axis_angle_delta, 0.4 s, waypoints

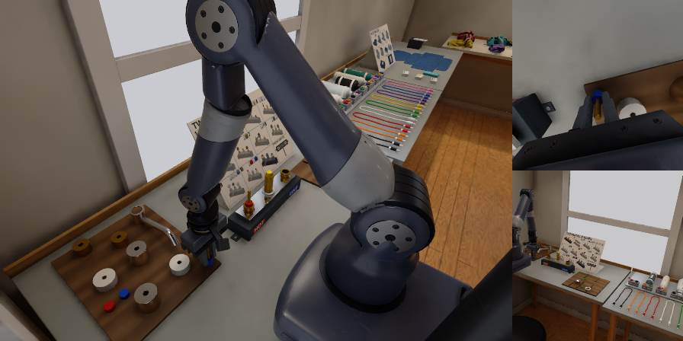R 396 97 37, 0 0 -100, 0 100 0, 19. Base. Camera 56 388 655, 45 -65 -61, -81 -59 3

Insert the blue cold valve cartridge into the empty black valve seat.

position: -0.5 -0.8 3.1; gripper: 1.0
base: 0.0 0.0 0.0
